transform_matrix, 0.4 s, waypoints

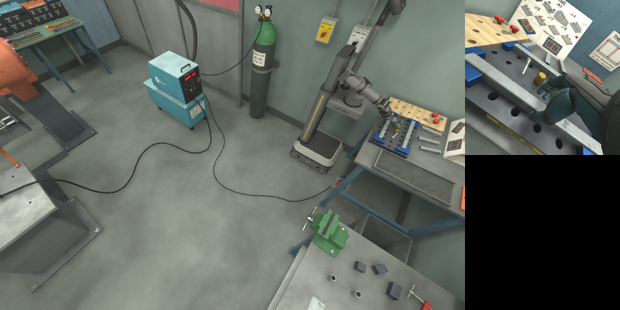R 353 -145 232, 5 26 -96, 100 2 6, 37, tips 12 16 104, 21 65 105, 4 65 105. Base. Camera 91 -1647 1325, -36 43 -83, 78 62 -2
matrix: -0.031 0.998 0.053 0.353 0.966 0.017 0.259 -0.145 0.257 0.059 -0.965 0.232; gripper: 0.037; thumb: 0.012 0.016 0.104; index: 0.021 0.065 0.105; middle: 0.004 0.065 0.105
base: 0.000 0.000 0.000

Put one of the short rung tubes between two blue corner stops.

matrix: 0.430 0.900 0.073 0.453 0.885 -0.436 0.165 -0.125 0.180 -0.006 -0.984 0.283; thumb: 0.013 0.015 0.104; index: 0.018 0.063 0.105; middle: 0.004 0.063 0.105
